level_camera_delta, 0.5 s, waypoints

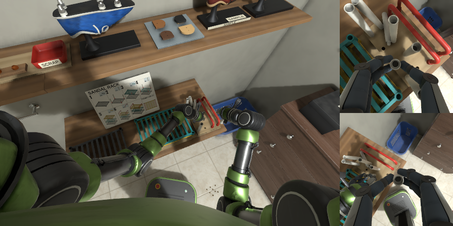R 303 696 371, 25 88 39, 85 -1 -53, 8, tips 0 -12 144, 12 10 145, -12 16 146. L 178 867 461, 18 88 43, 92 0 -40, 13, tips 0 15 144, 12 -15 146, -12 -15 146. Base. Camera 984, 0 87 49, 100 0 0

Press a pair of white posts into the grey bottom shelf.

R500501501500500500492t500518492i500486493m500477489 L500493500500500500487t500463475i500532483m500532482 B500500500
